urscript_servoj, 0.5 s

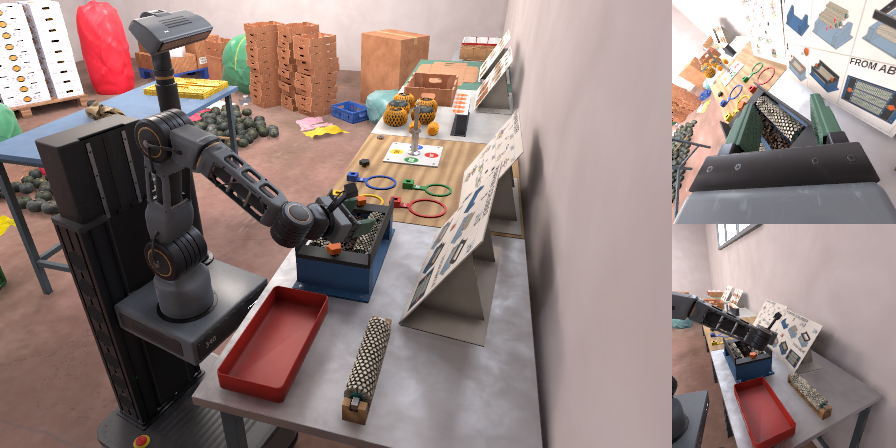R joints -1 2 118 88 65 84, 480 178 232, 33 91 -24, 85 -40 -34, 60. Torso joints 335. Base. Camera 907 -654 757, -44 74 -51, 87 50 -1
servoj([-0.0190, 0.0320, 2.0532, 1.5283, 1.1347, 1.4695])
rq_move(92)
set_torso([0.335])
set_base([0.000, 0.000, 0.0000])

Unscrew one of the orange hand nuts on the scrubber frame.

servoj([-0.2027, 0.1305, 1.8261, 1.2315, 1.2291, 1.7022])
set_base([0.000, 0.000, 0.0003])
